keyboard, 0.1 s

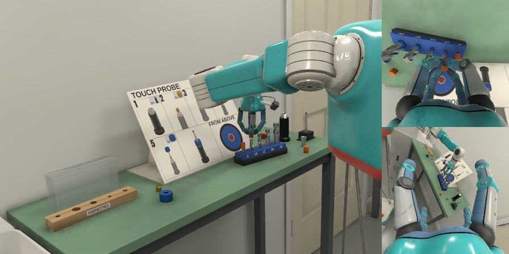R 675 184 1310, -98 17 -6, -4 14 99, 126, tips 0 -73 123, 72 0 123, 0 72 123, -72 0 123. L 174 390 1367, -4 99 10, -3 9 -100, 8, tips 0 9 122, 10 0 122, 0 -13 124, -11 0 122. Base. Camera 493, -1 26 97, 100 6 0

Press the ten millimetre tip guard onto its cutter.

L> f2 x8 index 0 0 -1
